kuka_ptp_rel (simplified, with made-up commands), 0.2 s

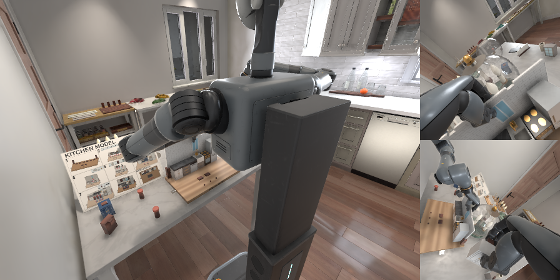R joints 28 87 -14 122 107 -66 -18, 507 -251 1245, 1 0 -100, 53 85 1, 27, tips 17 23 123, 26 70 125, 6 63 123, -14 43 56. L joints 43 41 -68 118 14 -87 87, 528 36 1059, 6 0 -100, -99 -10 -6, 0, tips 16 -39 123, 24 -55 125, 6 -54 124, -13 -42 57. Torso joints 830. Base. Camera -347 388 1524, 79 -42 -45, -49 -87 -5

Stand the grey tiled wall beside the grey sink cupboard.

R: PTP_REL {A1 -0.06, A2 0.01, A3 0.04, A4 -0.06, A5 0.06, A6 0.01, A7 -0.10}
R: GRIP(12.1)
L: PTP_REL {A1 0.06, A2 -0.12, A3 -0.04, A4 -0.17, A5 0.00, A6 0.02, A7 -0.01}
